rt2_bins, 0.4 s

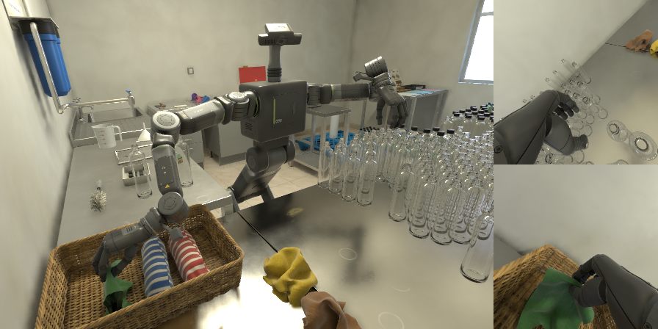R 329 -819 117, -2 -50 -87, -3 -87 50, 0, tips 17 43 123, 21 58 126, 4 57 126, -13 49 122, -27 52 110. L 436 183 349, 0 0 -100, -97 26 0, 46, tips 15 -16 124, 21 -78 125, 4 -78 125, -13 -78 122, -27 -80 110. Base. Camera 947 -806 604, -77 51 -38, 57 82 -4

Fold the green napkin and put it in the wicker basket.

0 127 118 124 128 128 128 255 128 128 128 128 128 128 128 128 128 128 128 128 128 128 128 128 128 128 128 128 128 132 128 128 128 128 128 128 128 128 128 128 128 128 128 128 128 128 128 128
